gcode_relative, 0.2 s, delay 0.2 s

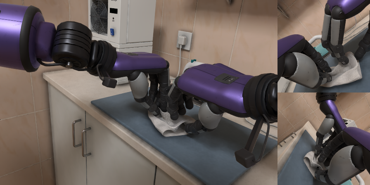R 755 -357 904, 56 11 -82, 57 66 49, 26, tips 26 56 218, 37 108 219, 7 108 219, -22 109 213, -49 113 191. L 843 -286 897, 29 -33 -90, -59 68 -44, 0, tips 27 -68 218, 38 -92 221, 7 -92 220, -22 -89 213, -48 -92 192. Camera 169 -255 1204, 93 5 -37, 8 -99 7

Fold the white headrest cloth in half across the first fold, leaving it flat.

T1 G91 G1 X-4.1 Y-22.8 Z21.4 A-1.3 B5.3 C0.1 S26.4
